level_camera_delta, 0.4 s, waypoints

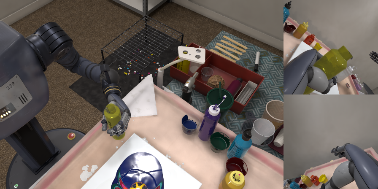R -194 582 35, 80 30 52, 58 -13 -81, 96, tips 15 -12 123, 21 106 124, 4 106 125, -13 107 122, -28 104 102. L -118 746 422, -41 10 -91, -91 5 41, 4, tips 16 -31 121, 19 -56 124, 4 -45 121, -12 -51 121, -28 -67 110. Camera 915, -1 80 60, 100 2 0

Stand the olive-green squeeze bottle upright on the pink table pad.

R500500500 L474546506494501506496t502475491i501516495m500500500r500501500l501501500
